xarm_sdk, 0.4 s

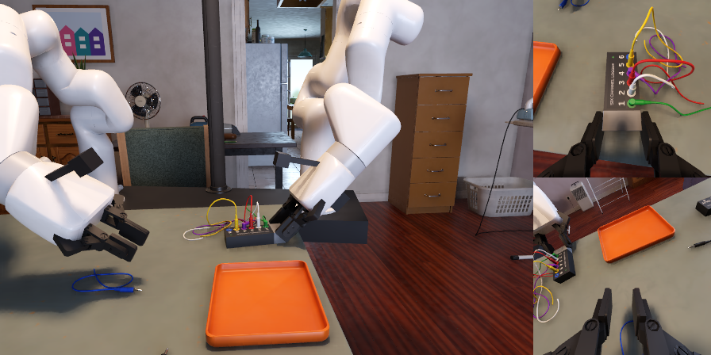R 608 42 873, -6 85 -53, 95 -11 -29, 25. L 421 261 831, 22 -67 -71, -95 -31 0, 44. Camera 1050 296 1074, -97 -11 -24, -11 99 -1
right.set_servo_cartesian([608.4, 42.4, 872.9, -151.7, -53.0, 60.3])
right.set_gripper_position(240)
left.set_servo_cartesian([421.0, 261.2, 830.9, -179.7, -45.0, -72.3])
left.set_gripper_position(424)

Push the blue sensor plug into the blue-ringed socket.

right.set_servo_cartesian([628.6, 27.0, 854.6, -179.8, -64.8, 90.7])
left.set_servo_cartesian([420.9, 261.2, 830.9, -179.8, -44.9, -72.3])
left.set_gripper_position(331)
